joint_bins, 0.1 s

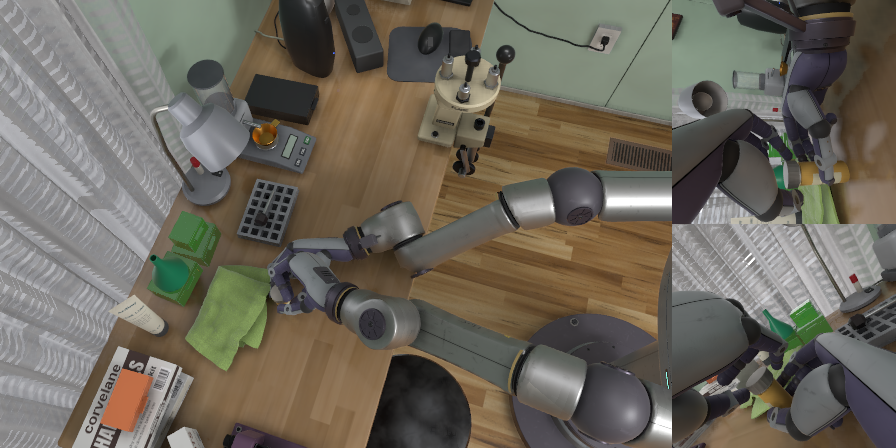R joints -12 81 46 -38 -20 92, 849 53 40, 36 89 -27, 93 -37 3, 23, tips 17 31 137, 24 70 138, 6 70 138, -11 28 71. L joints -12 66 57 -81 0 5, 850 59 85, 71 24 -67, -44 89 -15, 17, tips 16 -23 137, 25 -78 139, 6 -36 98, -11 -30 88. Camera 632 315 1025, 14 -39 -91, -98 -18 -7

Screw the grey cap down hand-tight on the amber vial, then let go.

128 128 128 128 128 128 19 128 128 128 128 128 128 128 128 128 128 128 128 128 128 128 128 128 128 21 128 126 128 128 130 128 128 128 128 128 128 128
